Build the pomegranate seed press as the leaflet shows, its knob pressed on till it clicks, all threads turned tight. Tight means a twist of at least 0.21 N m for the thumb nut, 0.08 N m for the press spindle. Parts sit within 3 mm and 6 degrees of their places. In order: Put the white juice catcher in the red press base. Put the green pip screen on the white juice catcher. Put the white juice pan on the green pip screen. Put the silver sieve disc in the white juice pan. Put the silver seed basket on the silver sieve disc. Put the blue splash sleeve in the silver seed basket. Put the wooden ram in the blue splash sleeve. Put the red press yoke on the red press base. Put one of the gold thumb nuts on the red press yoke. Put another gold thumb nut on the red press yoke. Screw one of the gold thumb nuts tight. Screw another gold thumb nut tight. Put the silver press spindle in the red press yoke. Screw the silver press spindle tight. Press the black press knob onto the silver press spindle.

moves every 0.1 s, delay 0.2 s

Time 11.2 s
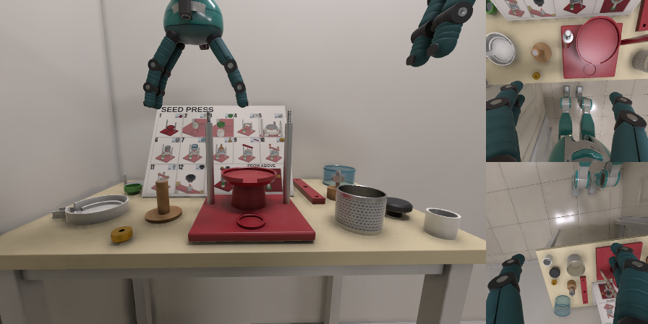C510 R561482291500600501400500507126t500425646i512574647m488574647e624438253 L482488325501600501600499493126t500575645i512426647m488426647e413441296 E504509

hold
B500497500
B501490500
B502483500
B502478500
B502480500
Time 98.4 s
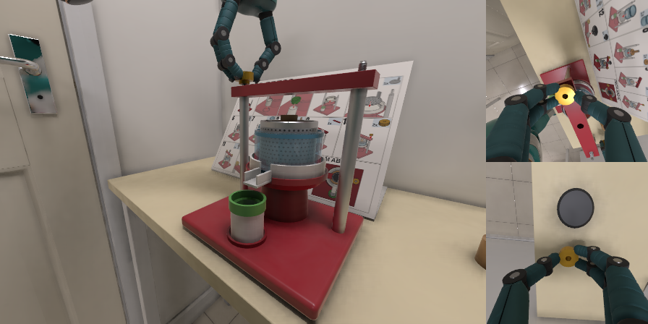C516 R584528271500600501413500549019t500482644i512518646m488518646e627457209 L503485329496600499595504532020t500518644i512481646m488481646e433448331 E534515

R472468517499462500500 L500500499499559500500e499504501
R473468516500462501500 L500500499499559500500
R473468516500462501500 L499500499500558500500e495497498
R473468517500462500500 L499500499499558500500
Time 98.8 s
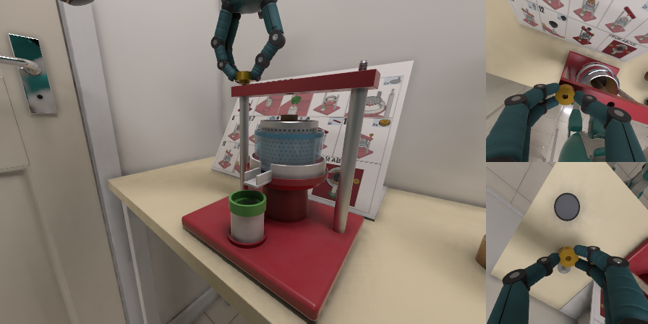C516 R572514278500600500400500493019t500482644i512518646m488518646e622452221 L502484329497600502585504447020t500518644i512481646m488481646e433448331 E534515

R473469517500463500500 L499500499499559500500e493499498
R473469517500463500500e481488524 L499500500499559500500
R473468516500462500500e479486523 L499500500499559500500
R474468516500462500500e477487523 L499500500499559500500
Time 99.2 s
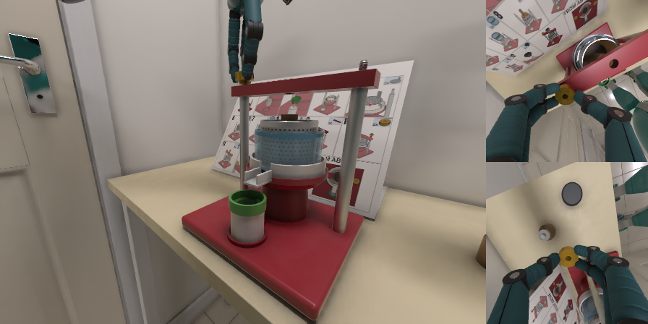C516 R560500285500600500420500440019t500482644i512518646m488518646e615447232 L502484328499600504512504401020t500518644i512481646m488481646e431448330 E534515

R474470516500462500500e477490522 L499500501499559500500
R474471516500462501500e476491521 L499500501499558500500
R474472516500463501500 L500500501499554500500
R473476516501464500500e472487518 L500500501500547500500
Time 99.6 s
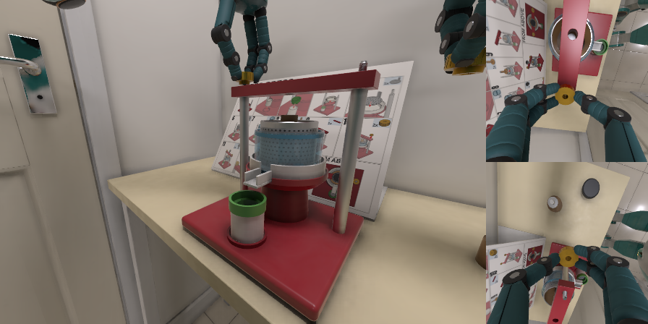C516 R548486292500600500466500406019t500482644i512518646m488518646e605442242 L501485329502600503430504429020t500518644i512481646m488481646e429450330 E534515

R473484516501464500500e472485515 L500500500500528500500
R476494514500465500500e476495515 L500500500500510500500
R483504510500474500500e484502512 Lt500478490i500521491m500520492
R490510506500486500500
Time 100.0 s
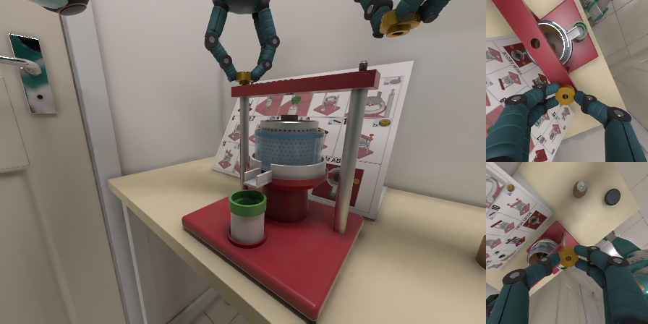C516 R535478300500600500527500404019t500482644i512518646m488518646e590437252 L501485329504600501403504477020t500518644i512481646m488481646e428452330 E534515

R496509503501494500500
R499506501
hold
hold
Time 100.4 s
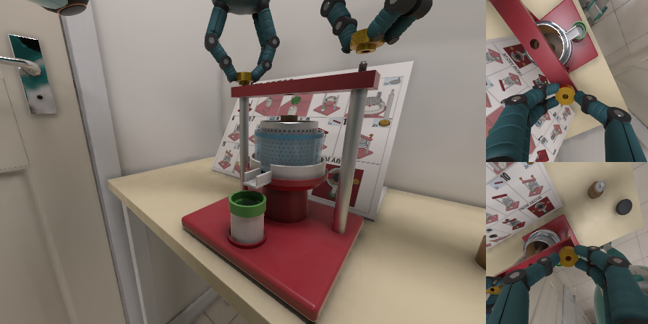C516 R532481301500600500540500408019t500482644i512518646m488518646e588439254 L501485329504600501403504477020t500518644i512481646m488482646e428452330 E534515

hold
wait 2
R499502500499495500500 L500501499t500488496i500511497m500510497
R499504500497490500500 Lt500500499i500501500m500501500
R499505500498488500500 Lt500501500i500499500m500499500
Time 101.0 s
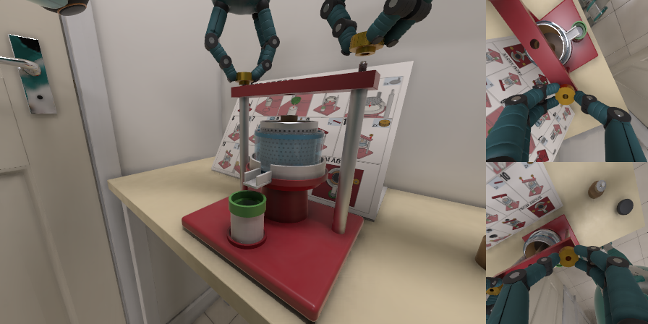C516 R532481301500600500541500409019t500482644i512518646m488518646e588439254 L501485329504600501403504477020t500518644i512481646m488481646e428452330 E534515

R500505500500488500500 L500501500500497500500t500502500i500497500m500498500
R500506500500490500500 L500500499500481500500t500502500i500497500m500497500
R500505500500496500500 L500500499500463501500
R500503500500517500500 L501500499500450501500t500501500
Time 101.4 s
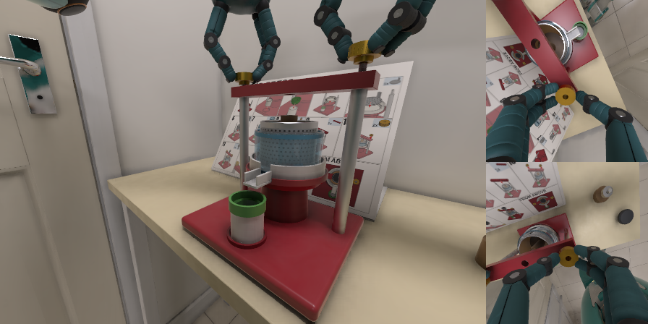C516 R532484301501600498556498417019t500482644i512518646m488518646e588441255 L501485329504600501404504471025t500521644i512479646m488479646e428452330 E534515

R501501500500538499500e500493497 L501500499500444501500t500501500i500499500
R501500500500551499500 L501500499500442500500t500502501i500499500m500499500
R501500500500557500500e501489495 L501500500500441500500t500503501i500499500e502493499
R501500500500558500500 L502500500500441500500i500499500m500499500
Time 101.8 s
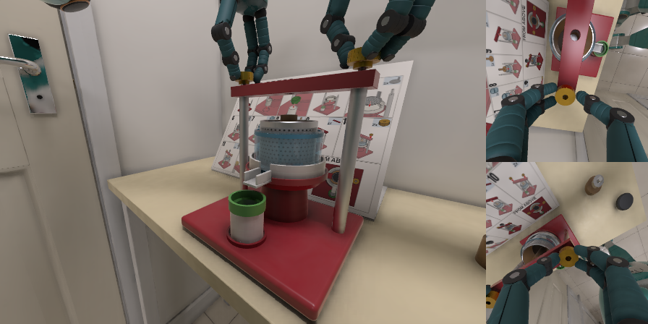C516 R532485302501600498524498403019t500482644i512518646m488518646e588441255 L501485328501600502451502413028t500523644i512477647m488477646e430451331 E534515

R501500499500558499500e501489494 L502499500500442500500m500499500
R500500499500559500500 L501500500500442500500
R500500499500559500500e500487493 L501500501500441499500e498494498
R500500499500559500500 L501500501500441499500
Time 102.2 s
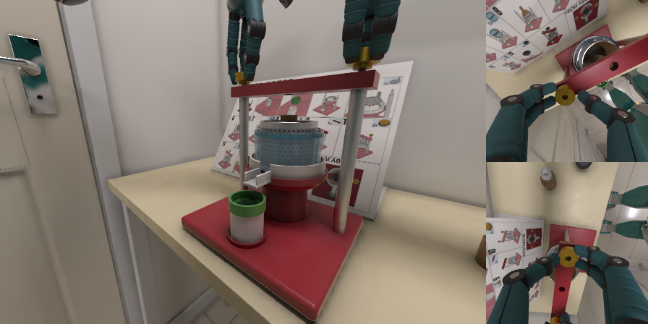C516 R533485301498600498431498427019t500482644i512518646m488518646e589435252 L502485328499600501547501412032t500525645i512476647m488476646e431448330 E534515

R500500499500559499500e498486493 L500499501500442499500
R500500499500558499500 L500500501500442500500
R500500499500558500500e496485493 L499500501501441500500e497493498
R499500499500559500500 L500500501501441500500
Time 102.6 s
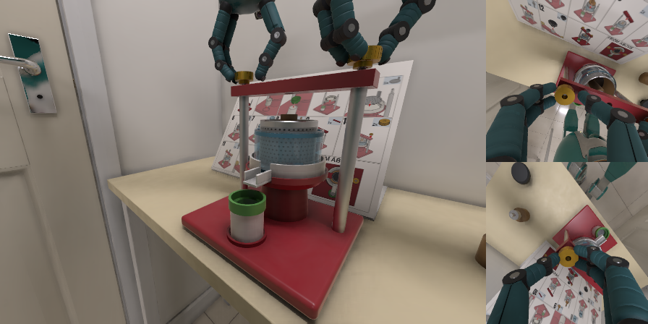C516 R533485301498600500400498508019t500482644i512518646m488518646e588429249 L503484329500600499598500481032t500525645i512476647m488476646e430446329 E534515

R499500499500559499500e493484493 L500500501501441500500
R499500499500559500500 L499500501501442500500
R499500499500559500500e492484493 L499500501501442500500
R499500500500558499500 L499500500500441500500
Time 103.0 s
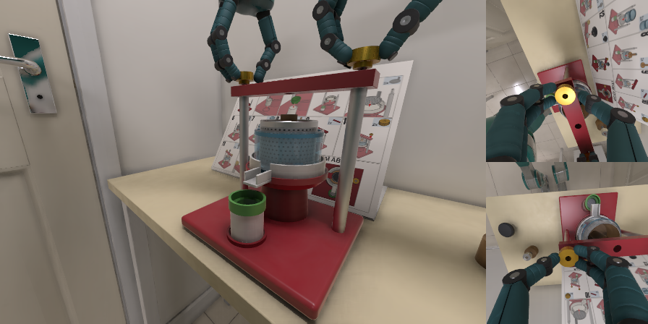C516 R533485301499600501435498576019t500482644i512518646m488518646e586424247 L502484329500600500583500556032t500525645i512476647m488476646e429444329 E534515

R499500500500558499500t500522490m500480492e487483494 L499500500500441500500e498494497
R499500500500559500500 L499500501501442500500
R499500500500559500500e485484494 L499500500501442500500
R499500500500557500500e489491498 L499500500500442500500
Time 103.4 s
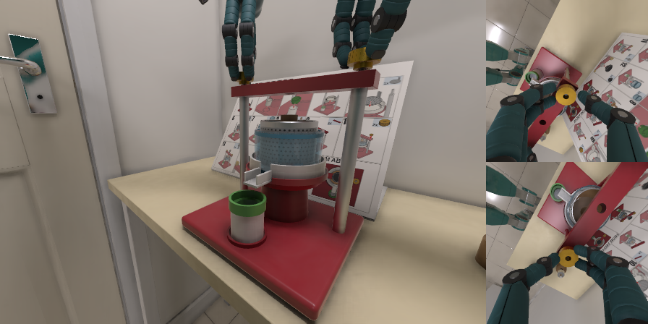C516 R532485301500600502529498596019t500482644i512518646m488518646e580415244 L502485330500600500497500600032t500525645i512476647m488476646e428442327 E534515

R499500501500556499500e497500502 L499500499500444500500t500497500i500503500m500503500
R500500501500556499500e501505504 L499500499500449501500t500495500i500505500m500505500
R500500501500556500500 L500500499500455501500i500505500
R500500501500553500500e502505504 L500500500500471500500t500495500i500505500m500505500
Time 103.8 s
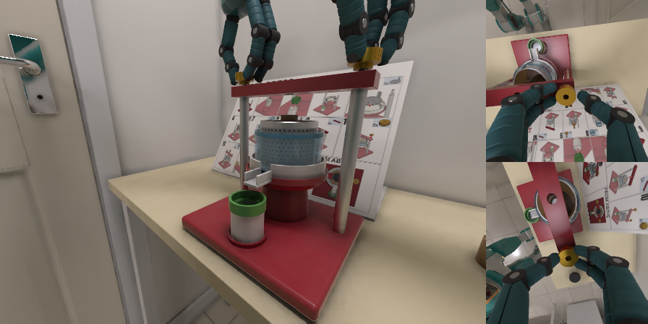C516 R532485301502600501587498550019t500482644i512518646m488518646e578413243 L502485329500600500430500572029t500524645i512477647m488477646e428440327 E534515

R500500501500549499500e505509505 Lt500501500i500505500m500505500
R500500500500532500500 L500500500500498500500t500497499i500502499m500502499
R500500500500513500500 Lt500487495i500509497m500509497
Lt500477490i500516494m500516494
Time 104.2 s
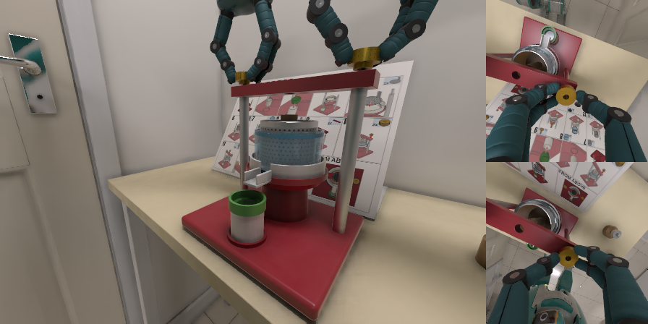C516 R532485301502600499597498474019t500482644i512518646m488518646e578415245 L502484329500600499410500543023t500521646i512482647m488481647e428440326 E534515

Lt500474488i500520492m500520492
Rt500519492i500484494m500483493
R500501500t500508497i500493498m500493498 Li500520492m500520492
Rt500499500i500501500m500501500
Rt500498500i500502500m500502500
R500501500500499500500t500497500i500503500m500503500 L500500500500501500500
R500500500500488500500 L500500500500515500500
R500500499500473500500i500502500 L500500500500533500500e501499500
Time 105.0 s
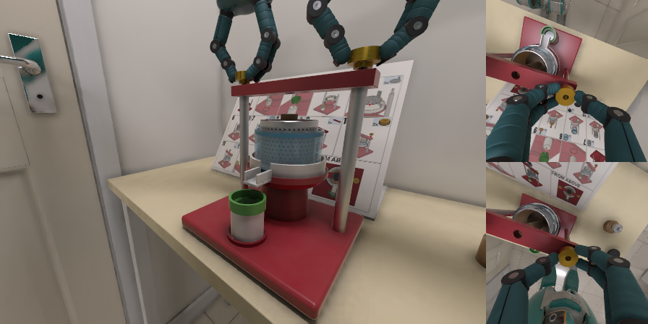C516 R532485301502600499596498472023t500479644i512520646m488520646e578415245 L501484329500600499410500543019t500518645i512483646m488482646e428440326 E534515

R500500499500458501500i500502500m500502500e515519508 L500500501500546500500t500477489i500519492m500519492
R500500499500447501500t500498500i500502500m500502500 L501500501500554500500
R501501499500443501500 L501500501500558500500
R500500499500442500500t500498501i500501500e508514505 L500500500500559500500
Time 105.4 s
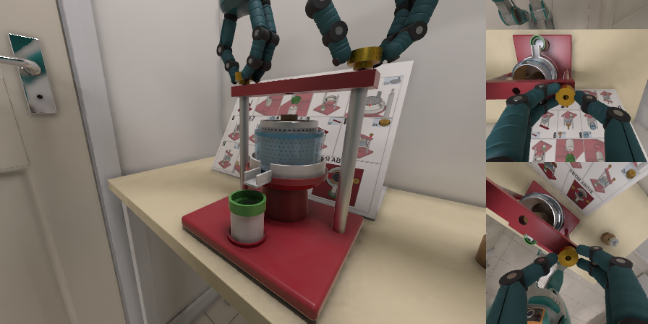C516 R532485301501600500600499510028t500477644i512522646m488522646e582420246 L501485329500600500436500577019t500518645i512482646m488482646e428440327 E534515

R500500500499442500500m500501500 L500500500500559501500
R501500500499442500500t500499501e506513505 L500500500499558501500
R501500500499442501500i500501500 L500499500499557500500
R501500499499443501500e504510503 L500500500500557500500e500502501
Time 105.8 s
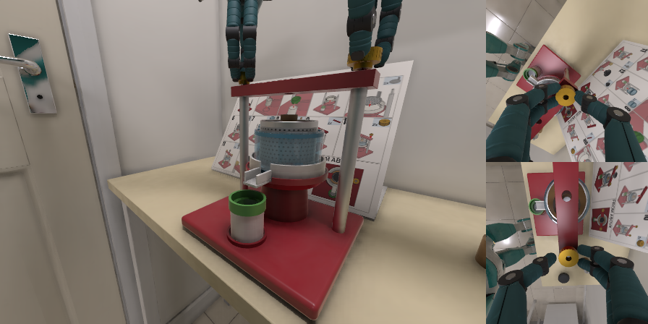C516 R532485301501600501547499588032t500475645i512524646m488524646e587429250 L502485330499600500531500595019t500519645i512483646m488482646e429443328 E534515

R501501500499443500500e502506502 L500500500500557500500
R501499500500442500500 L500499500499558500500
R500500501500442500500 L500500500499559500500
R500501501499442500500e502513505 L500500500500559500500
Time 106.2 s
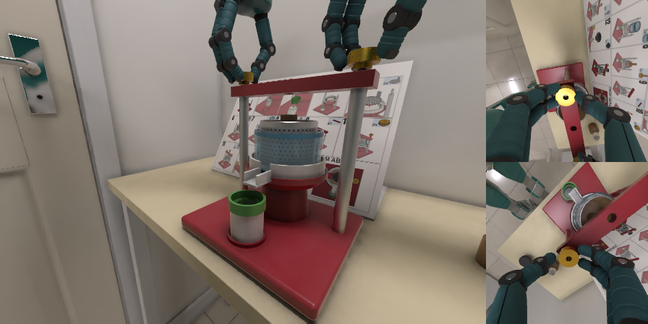C516 R533485300500600500472500596033t500475645i512524646m488524646e588432251 L502485330500600501588500548019t500519645i512483646m488482646e429444328 E534515

R500500501499442500500 L500500500500558500500
R500500501500441500500e501510504 L500500500499558500500e501503501
R500500501500441500500 L499499500499559500500
R500500501500441500500e500509504 L499499500500559500500
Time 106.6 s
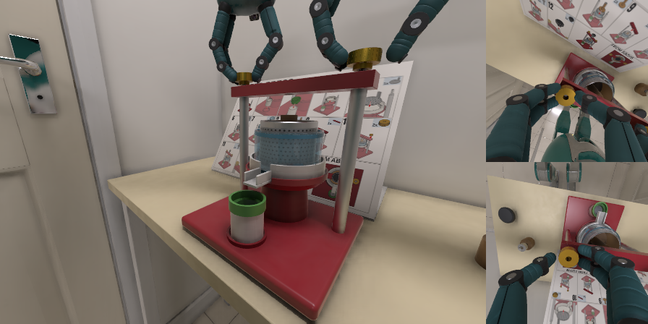C516 R533485301500600500408500540033t500475645i512524646m488524646e589438253 L502485329500600501593500462019t500519645i512483646m488482646e430447330 E534515

R499500501499442500500 L499500500500559500500
R499500501499442500500 L499500501500558500500
R499501501500441500500e499507503 L499500501499558500500e501503501
R499501501500441500500e499501501 L500499501499559501500
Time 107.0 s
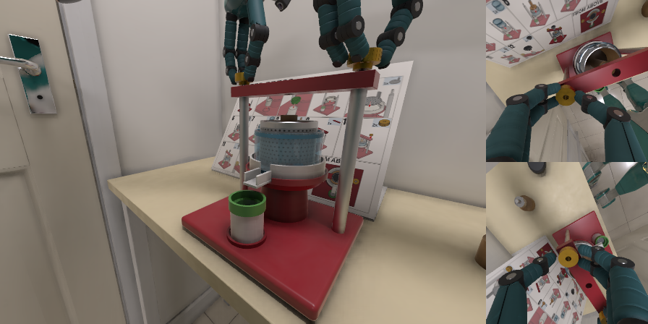C516 R533485301500600500412500453033t500475645i512524646m488524646e589442255 L502485329501600501528500404019t500519645i512483646m488482646e430448330 E534515

R499499500500441500500e500495498 L500499501500559500500
R499499500500442501500t500502500i500499500m500499500e500494498 L499500501500558500500t500478490i500518493m500517493
R500500500500449500500t500505500i500491500m500496500 L500499501500554500500t500490496i500508497m500508497
R500501501500458500500t500505500 L500500501499548500500t500501500i500499500m500499500
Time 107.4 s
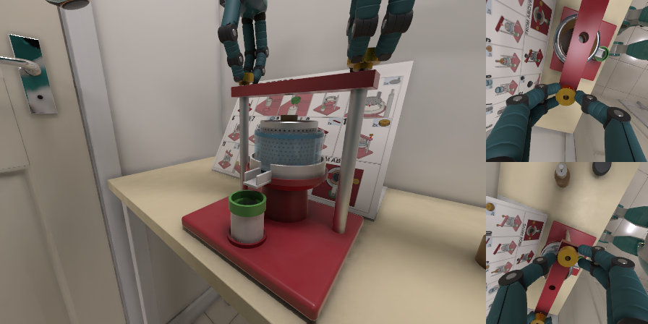C516 R532485301500600500481500402033t500475645i512524646m488524646e589443255 L502485329501600500443500418019t500519645i512483646m488482646e430450331 E534515

R499501501499474500500t500505500i500496500m500496500 L500500501499531500500t500502500i500498500m500498500
Rt500505500i500501500m500496500 L500500500500512500500t500502500i500497500m500497500
R500500500500512500500t500500499m500496501 L500500500501488500500t500503500i500497500m500496500
R500500500501534500500t500507498i500493498m500496499e502493496 L500500500501466500500i500497500
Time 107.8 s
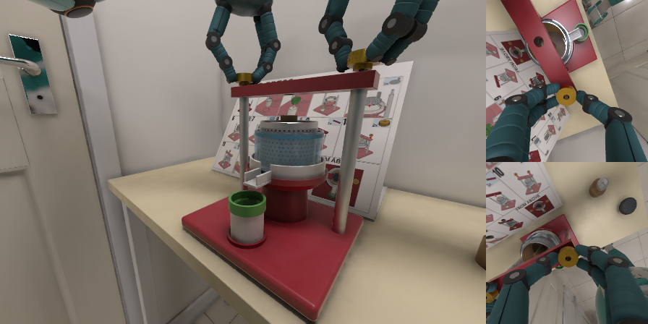C516 R532485301500600500543500410024t500479646i512520647m488520646e589445256 L502485329501600500404500472024t500522645i512481646m488480646e431453331 E534515

R501500500501549500500t500515494i500486496m500489496 L500499500500452500500i500497500
R501500500500555500500t500519492i500484494m500486494e500489496 L500500499500445500500t500501500i500497500m500498500e499494498
R501500500500558500500t500519492 L501500499500442500500t500501500
R501500499500559500500t500521491i500483494m500485494 L501500500501441500500
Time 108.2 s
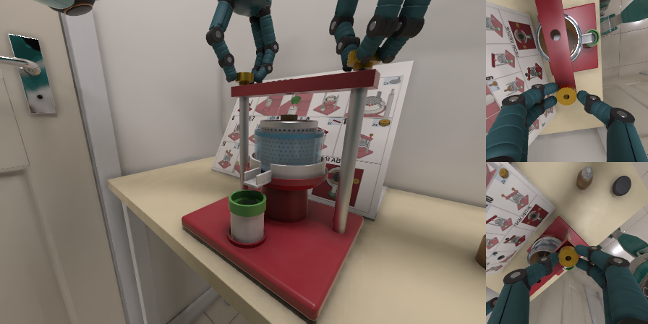C516 R532485302500600500500500400021t500481645i512519647m488519647e589442255 L502485329501600500425501434030t500524645i512478646m488477646e430452331 E534515

R501500499500558500500t500523489i500481493m500484493e499488495 L501500500501441500500t500501500e498492498
R501499499500558500500t500525488i500480492m500482493 L501500500500441500500
R501499499500559499500 L500499500500442500500
R500499499500559500500e498486494 L500500500501442500500
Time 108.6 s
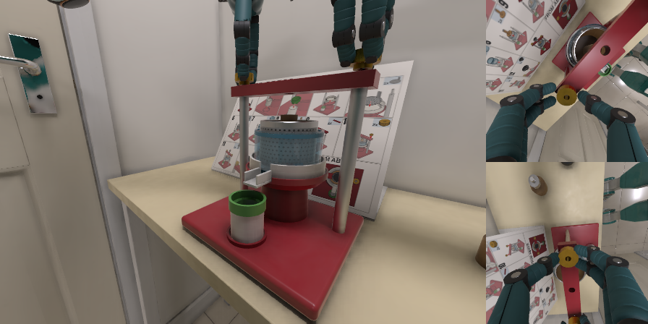C516 R533485301500600500423500436020t500482645i512518646m488518646e589438253 L502485329500600501503501400032t500525645i512476647m488476646e430449330 E534515

R500500498500559500500 L501500500501441500500
R500499498500559500500 L501500500501441500500
R499499499500558499500e496486494 L500500501501442500500e498493497
R499500499500558499500 L500499501501442499500
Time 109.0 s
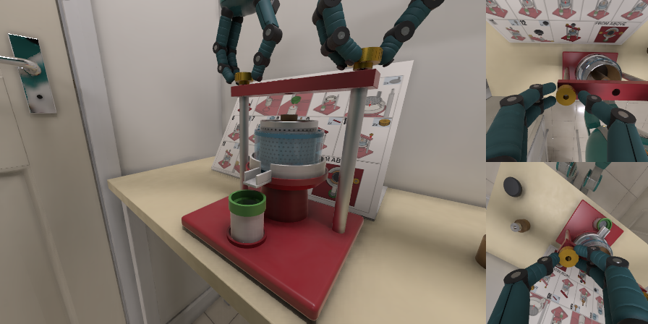C516 R533485301500600500402500521019t500482645i512518646m488518646e588432251 L502485329500600500580500440033t500525645i512476647m488476646e430447330 E534515

R499499499501559500500e495485494 L500499500501441499500
R499499499501559500500 L500501501500441500500
R499500499500559500500e493485494 L499500501500441500500
R499500500500559500500 L499500501500442500500
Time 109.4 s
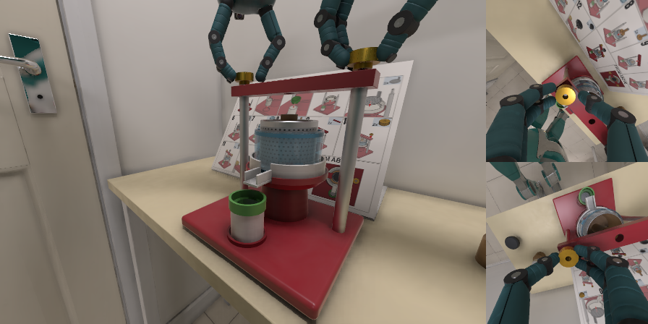C516 R533485301500600500465500594019t500482645i512518646m488518646e586425248 L502485329500600501594500535033t500525645i512476647m488476646e429444329 E534515

R498499500500558499500e490485494 L499500500501442500500
R499499500500558499500 L499500500501441500500e498494497
R499500501500559500500 L499499500501441500500
R499499501500559500500e488484493 L499499500500442500500
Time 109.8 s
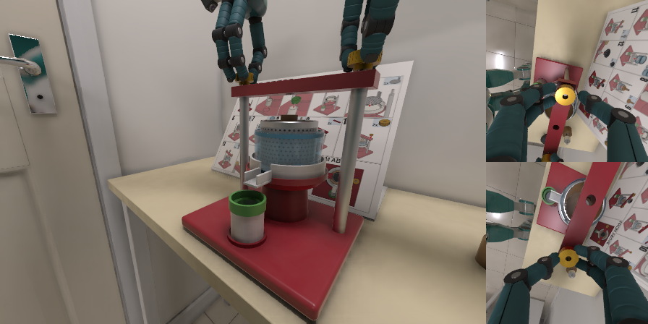C516 R532485301500600500540500591019t500482645i512518646m488518646e583420246 L502485330500600500542500591033t500525645i512476647m488476646e429443328 E534515

R500499501500558500500 L499500500500443500500
R500500501501557499500t500523489i500481493m500483493e493492497 L499500500501443500500i500501500
R500500501500554499500t500511496i500491497m500492497e501502501 L499501499501446500500t500496500i500505500m500504500
R500499501500550500500t500499500i500500501m500500501e505507504 L500500499500450500500
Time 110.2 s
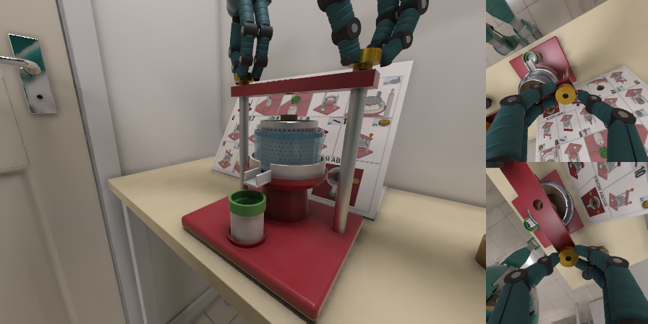C516 R532486301500600500597500526019t500482645i512518646m488518646e578414243 L502485330500600500456500590033t500525645i512476647m488476646e428441327 E534515

R500500501500536500500t500498500i500501500m500502500 L500500500500464500500t500496500i500505500m500504500
R500500500500516500500t500497500i500502500m500502500 L500500500500484500500t500496500i500502500m500504500
R500500500t500497499i500504499m500503499 Lt500498500i500499500m500504500
Rt500497500m500503500 Lt500499500i500501500m500501500
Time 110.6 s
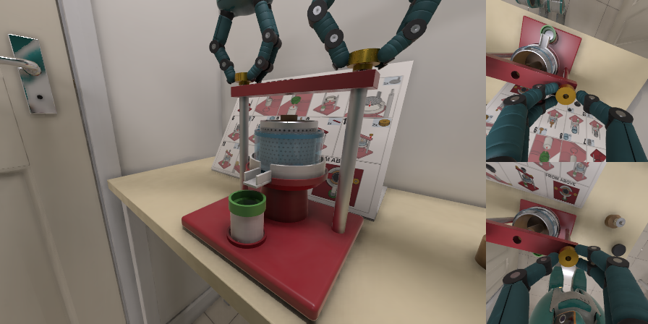C516 R532485301500600500590500457023t500480645i512520647m488520647e578415244 L501485329500600500408500540025t500522645i512479647m488479646e427439326 E534515

Rt500498500i500503500m500502500 Lt500490496i500510497m500508497
R500500500500487500500t500498500 L500500500500513500500t500481492i500517494m500514495
R500500499500468500500m500501500 L500500501500532500500
R500500499500454500500t500499500 L500500501500547500500m500514495e500500500
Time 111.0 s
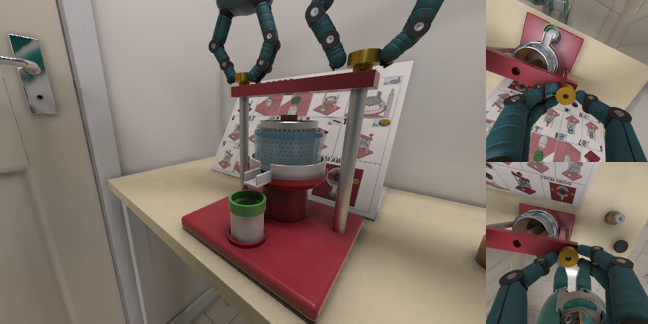C516 R532485301500600500589500454030t500476645i512523646m488523646e578415244 L501485329500600500407500537023t500520645i512480647m488481646e428439326 E534515

R500500499500446500500m500501500 L501500501500555500500t500482493i500516494
R500500500500442500500e509514506 L501500500499558500500t500481492i500517494m500515495
R500500500500441500500t500499501 L501500500499558500500t500479491i500519493m500517494
R500500499499442500500 L501500500500558500500t500476489i500521492m500519493
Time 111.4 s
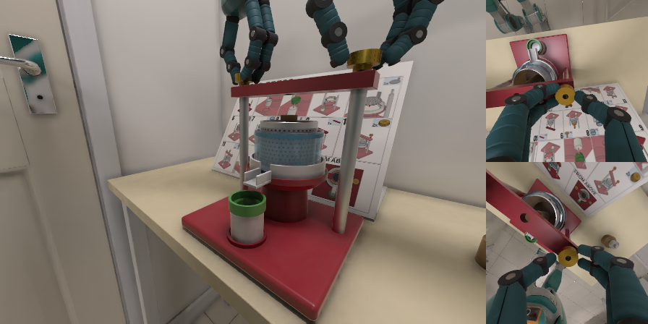C516 R532485301500600500599500516032t500475645i512524647m488524646e582420246 L502485330500600501448500585021t500519645i512481646m488481646e428440327 E534515

R501500499499442500500e507514505 L501500500500559500500
R501500500500441500500 L501500500499559500500
R501500500500441500500e506512504 L501500500499559500500e501502501
R501500500499442500500 L501500499500559500500
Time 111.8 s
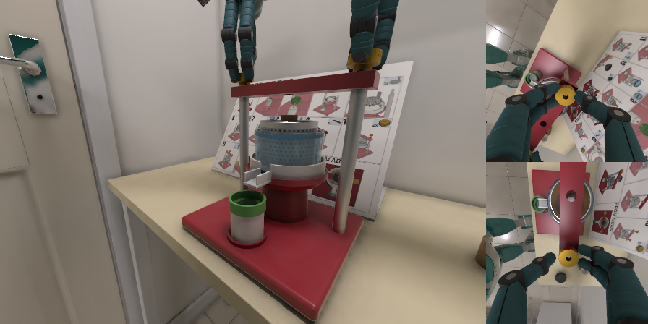C516 R532485301501600500550500587033t500474646i512524647m488524646e586426249 L502485330500600500533500594020t500519645i512482646m488482646e428443328 E534515

R501500500499442500500 L501500499500558500500
R501501500499441501500e504512504 L500500499499558500500
R501500500499441501500 L500500499499559500500
R500500501500442500500 L500500499500559500500e500503501
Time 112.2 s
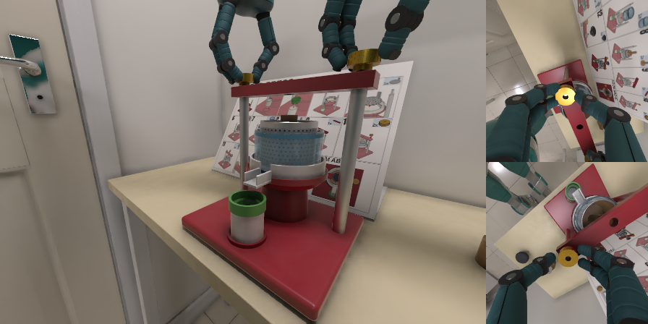C516 R533485301501600500464500593033t500474646i512524647m488524646e588433251 L502485329500600500594500534020t500518645i512482646m488482646e429444329 E534515

R500500501500442500500 L499500499500559500500
R500500501500441500500e501510504 L499500499499559500500
R500500501500441500500 L499500499499559500500
R499500501499442500500 L499500500499558500500
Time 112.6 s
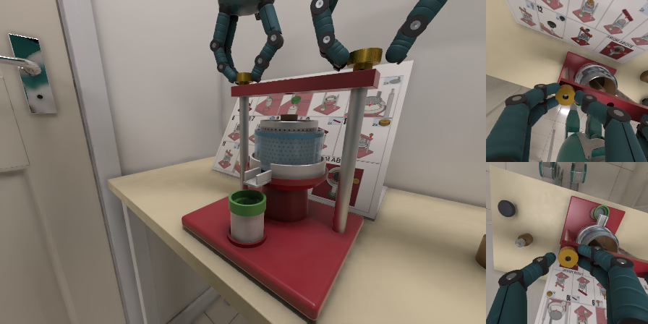C516 R533485301500600500405500530033t500474646i512524647m488524646e589438253 L502485329500600501585500448020t500519645i512482646m488482646e430446329 E534515

R499500501499442500500e499509505 L499500500500558500500e500502500
R499500501500441500500 L499500500500559500500
R499500501500441500500e499501501 L498500500499559500500
R499501501500441500500e499498500 L499500501499559501500
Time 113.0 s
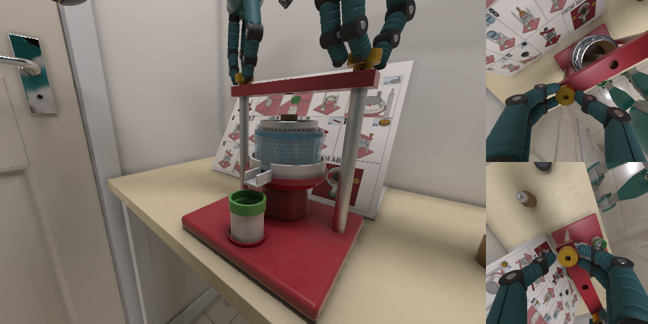C516 R533485301500600500416500445033t500474646i512524647m488524646e589442255 L502485329500600500513500401020t500519645i512482646m488482646e430448330 E534515

R499500500500442500500t500502500i500499500m500499500e500500500 L499500501500559500500t500477489i500519492
R499500500499445500500t500506500i500495500m500495500 L499499501500556500500t500489496i500509497m500509497
R499500500499449500500 L499500501499551500500t500501500i500500501m500499500
R499500500500464500500t500506500i500495500m500495500 L500500501499536501500t500502500i500499500m500498500
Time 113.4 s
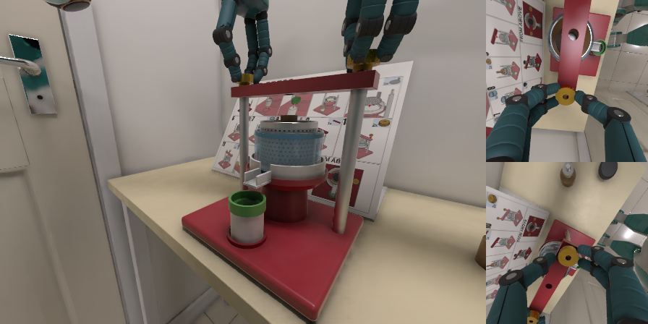C516 R532485301500600500490500400033t500475646i512524647m488524646e589443255 L501485329500600501431501428020t500519645i512482646m488482646e430451331 E534515

R500500500500485500500t500505500i500499500m500495500 L500500501500516501500t500502500i500498500m500497500
R500500500500509500500t500506498i500495499m500496499e500497499 L500500500500491500500t500503500i500497499m500497500
R501501500500532500500t500516493i500487495m500489496 L500500500500467500500m500497500
R501500500501548500500t500518492i500485495m500487495e501490496 L500500499501452500500
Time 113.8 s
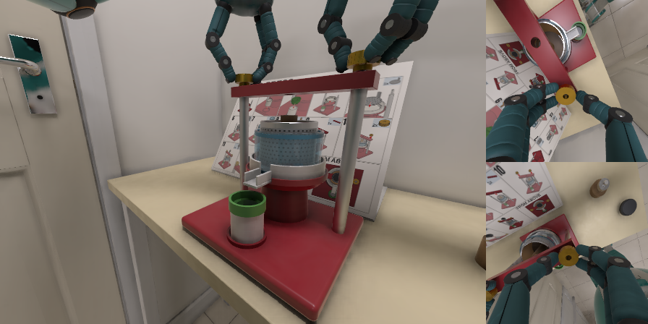C516 R532485301500600500542500409024t500480646i512521647m488520647e589446257 L501485329500600500404500473025t500522645i512479647m488479646e431453331 E534515

R501500500501555500500t500516493m500488496 L501500499501445500500t500501500i500498500e497494498
R501500499500558500500t500518492i500485495m500487495 L501500499501443500500t500501500m500499500
R501500499500558500500t500520491i500483494m500485494 L501499499500442499500t500501500
R501500499500558500500t500523490i500482494m500483494e500489495 L501500499500441499500t500501500m500499500e498493498
